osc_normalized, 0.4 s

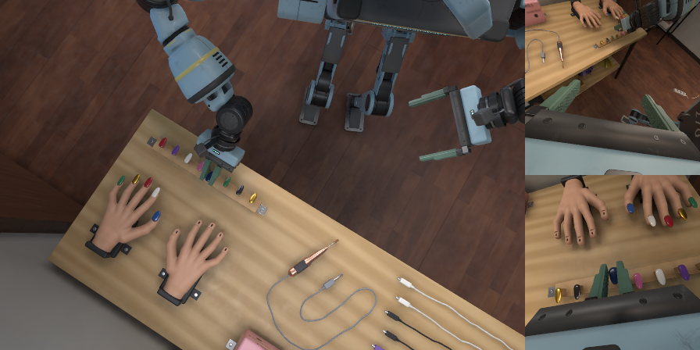R 554 -414 66, 65 -27 -71, -38 -92 1, 16. L 405 49 269, 21 -72 -66, -95 -31 4, 110. Camera 684 -252 1069, -16 -2 -99, -16 99 0

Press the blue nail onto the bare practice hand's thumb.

[0.448, -0.187, 0.036, 0.000, 0.000, 0.000, 1.00, 0.000, 0.000, 0.000, 0.000, 0.000, 0.000, -1.00]
